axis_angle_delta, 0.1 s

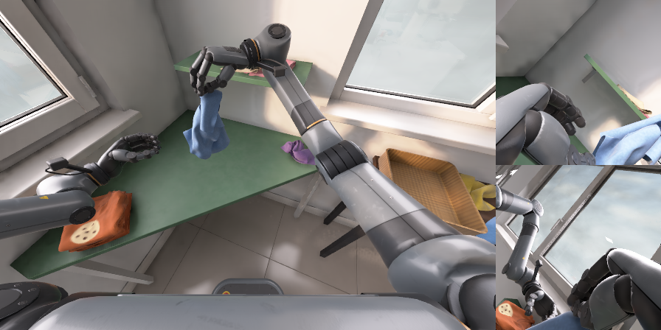R 544 117 1192, -24 62 -75, -27 70 66, 0, tips 15 46 120, 24 51 123, 6 56 125, -13 49 121. L 483 282 1055, 31 -95 -9, -95 -31 0, 35, tips 17 -21 123, 26 -72 125, 6 -72 125, -15 -72 121. Base. Head 0 50. Camera 127 0 1398, 64 0 -77, 0 -100 0

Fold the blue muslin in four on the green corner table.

right position: 0.0 0.0 0.0; thumb: 0.5 1.6 -0.8; index: -0.1 -1.2 -0.6; middle: 0.0 -0.9 -0.4; ring: 0.0 0.0 0.0
left position: 0.0 0.0 0.0; rotation: 0.10 -0.08 -0.99 0.1; thumb: 0.0 0.0 0.0; index: 0.0 -0.1 0.0; middle: 0.0 0.0 0.0; ring: 0.0 0.0 0.0
base: 0.0 0.0 0.0
